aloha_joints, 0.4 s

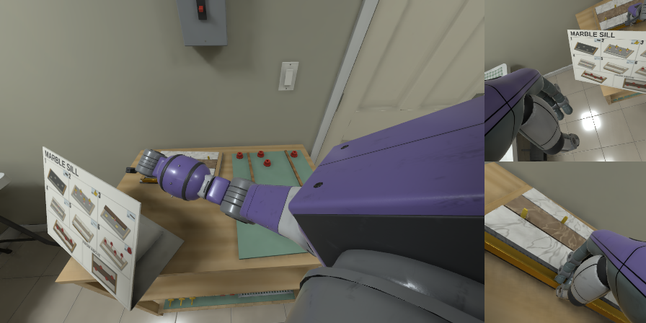R joints 64 12 -30 64 -8 -85 71, 636 -232 36, 3 -1 -100, 62 -78 3, 0, tips 15 40 124, 23 53 125, 6 53 125, -10 43 55. L joints 137 20 -60 21 68 -116 -28, 559 292 503, -37 21 -91, -79 44 42, 30, tips 15 -24 125, 23 -69 125, 6 -69 125, -10 -40 66. Torso joints 472. Base. Head -49 41. Camera 122 -63 549, 50 -56 -66, -75 -66 0
[2.388, 0.355, -1.055, 0.372, 1.188, -2.019, -0.481, 0.31, 0.015, -0.024, 0.125, 0.023, -0.069, 0.125, 0.006, -0.069, 0.125, -0.010, -0.040, 0.066, 1.112, 0.215, -0.523, 1.116, -0.133, -1.481, 1.241, 0.00, 0.015, 0.040, 0.124, 0.023, 0.053, 0.125, 0.006, 0.053, 0.125, -0.010, 0.043, 0.055, 0.472, 0.000, 0.000, 0.000, -0.847, 0.721]

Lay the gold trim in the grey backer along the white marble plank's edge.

[2.389, 0.355, -1.055, 0.372, 1.188, -2.019, -0.481, 0.31, 0.015, -0.024, 0.125, 0.023, -0.069, 0.125, 0.006, -0.069, 0.126, -0.010, -0.040, 0.066, 1.113, 0.211, -0.529, 1.081, -0.148, -1.444, 1.254, 0.01, 0.017, 0.058, 0.116, 0.022, 0.044, 0.122, 0.005, 0.046, 0.121, -0.010, 0.043, 0.056, 0.472, 0.000, 0.000, 0.000, -0.845, 0.721]
